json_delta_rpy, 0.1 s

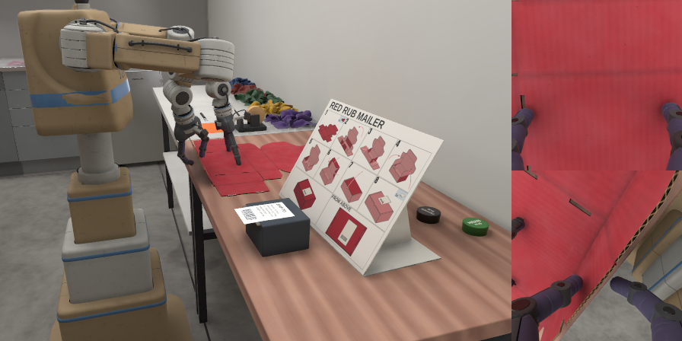R 297 -68 54, 23 31 -92, -85 -41 -35, 28, tips 0 -23 146, 0 22 147. L 444 38 15, 20 -1 -98, -2 -100 1, 126, tips 0 76 145, 0 -75 146. Base. Camera 95 -1380 502, 27 90 -35, 96 -29 0

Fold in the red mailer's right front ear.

{"right": {"position": {"x": -1.3, "y": -6.8, "z": 0.2}, "rotation": {"roll": 1.5, "pitch": -2.3, "yaw": 2.7}}, "left": {"position": {"x": -0.1, "y": -0.4, "z": 0.1}, "grip": 0.94, "thumb": {"thumb_x": 0.0, "thumb_y": 1.0, "thumb_z": -0.2}}}
